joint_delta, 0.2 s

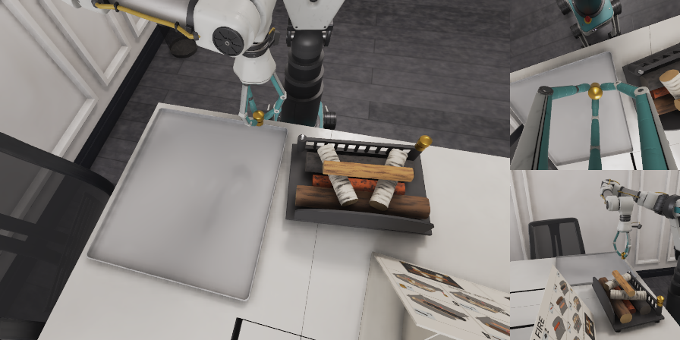R joints 120 49 -110 130 -80 79 -136, 358 -131 139, 0 -1 -100, 83 56 0, 24, tips 0 -18 198, 16 10 198, -15 10 199. Torso joints 259. Base. Camera 792 -65 694, -45 -10 -89, -9 99 -7

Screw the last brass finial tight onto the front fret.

R471383532446508480304485t500511497i485491494m515490494 B500500500
